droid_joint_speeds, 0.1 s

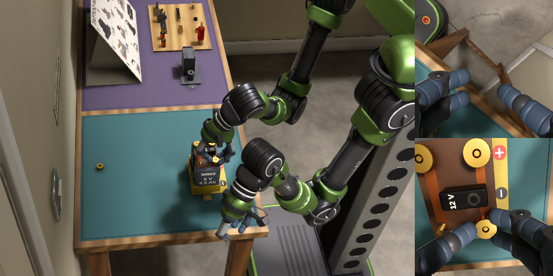R joints -46 18 118 -28 -104 -149, 441 79 128, -1 0 -100, -100 0 1, 11, tips 0 -15 143, 12 13 145, -12 13 145. L joints 15 11 139 -17 -111 -167, 440 350 173, 0 0 -100, 77 64 0, 25, tips 0 21 145, 12 -21 147, -12 -20 147. Torso joints 589. Base. Camera 677 1080 1365, -14 -65 -75, -99 14 6

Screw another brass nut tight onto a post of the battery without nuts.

[-0.03, 0.08, -0.13, -0.25, -0.22, 0.33, 1.00, 0.000, -0.010, 0.008, 0.000, 0.015, 0.009, 0.000, 0.020, 0.006, 0.00, 0.00, 0.00, 0.00, 0.00, 0.00, 0.81, 0.000, 0.000, 0.000, 0.000, 0.000, 0.000, 0.000, 0.000, 0.000, 0.000, 0.000, 0.000, 0.00]
